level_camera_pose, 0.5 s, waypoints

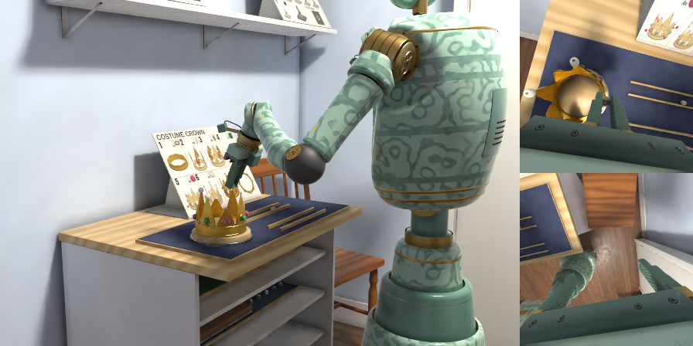R 408 68 2034, 0 100 0, 54 0 84, 110. L -77 284 1516, -36 91 23, 54 0 84, 14. Base. Camera 438, 0 17 99, 100 0 0
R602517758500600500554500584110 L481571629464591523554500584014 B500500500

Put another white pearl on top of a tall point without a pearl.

L481573629465591523555500584000 B500500501
